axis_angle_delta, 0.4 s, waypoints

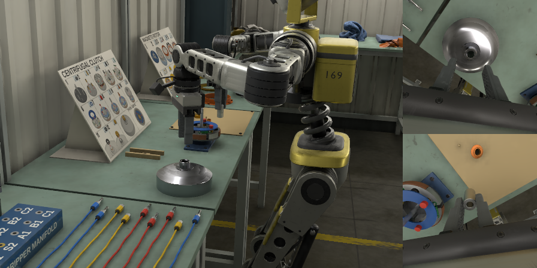R 304 -141 97, 0 0 -100, -34 -94 0, 21. L 283 340 136, 0 0 -100, 54 -84 0, 46. Base. Camera -89 1574 560, 25 -92 -31, -96 -27 3

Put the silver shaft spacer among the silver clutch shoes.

right position: 3.0 13.1 7.1; rotation: 0.86 -0.49 -0.10 0.1; gripper: 0.0
left position: 0.0 0.0 0.0
base: 0.0 0.0 0.0
